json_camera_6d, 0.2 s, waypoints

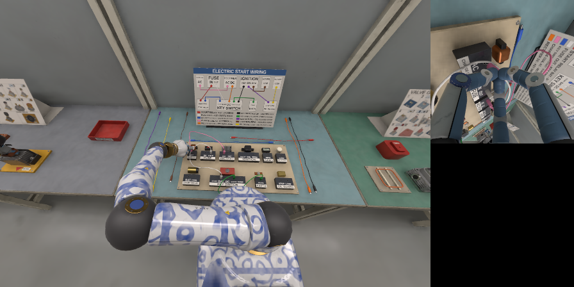R -145 22 819, 35 -3 94, 40 -90 -18, 4, tips 0 -15 146, 8 -3 143, -7 -2 143. Base. Head 0 55. Camera 771, 0 -57 -82
{"arm": {"position": [-0.145, 0.022, 0.819], "rotation": [-0.846, -0.438, 0.303, 0.400, -0.898, -0.182], "gripper": 0.004, "thumb": [0.000, -0.015, 0.146], "index": [0.008, -0.003, 0.143], "middle": [-0.007, -0.002, 0.143]}, "base": [0.000, 0.000, 0.000], "head": [0.000, 0.960]}

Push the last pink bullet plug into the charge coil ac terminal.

{"arm": {"position": [-0.140, 0.023, 0.824], "rotation": [-0.846, -0.439, 0.303, 0.402, -0.898, -0.181], "gripper": 0.003, "thumb": [0.000, -0.011, 0.145], "index": [-0.005, -0.006, 0.135], "middle": [0.006, -0.006, 0.135]}, "base": [0.000, 0.000, 0.000], "head": [0.000, 0.960]}
